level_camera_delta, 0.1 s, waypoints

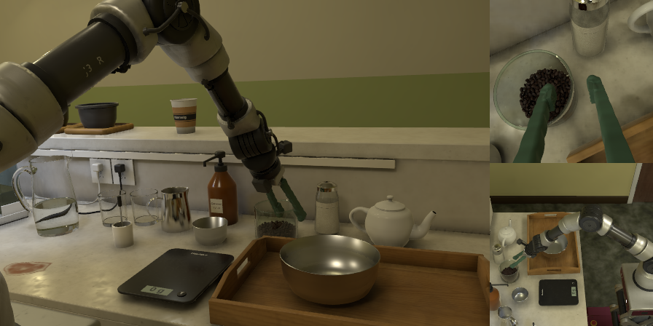R 93 349 1035, 34 80 50, 82 1 -57, 44. Camera 429, -1 21 98, 100 5 0

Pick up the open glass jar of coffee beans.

R507513509500501500500
